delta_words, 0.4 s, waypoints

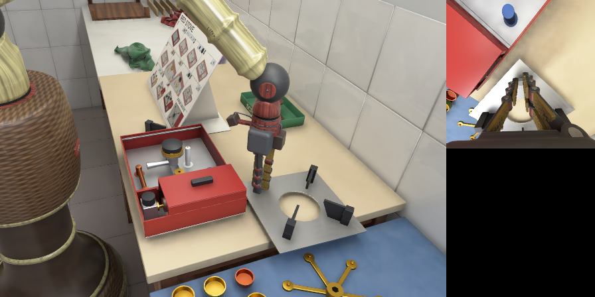R 123 594 679, 3 100 -2, 42 0 91, 12. Base. Camera 632, 3 58 81, 100 -5 0

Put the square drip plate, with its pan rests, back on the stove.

R left 45 up 145 away 17 tipright 1 close 12 B500500500
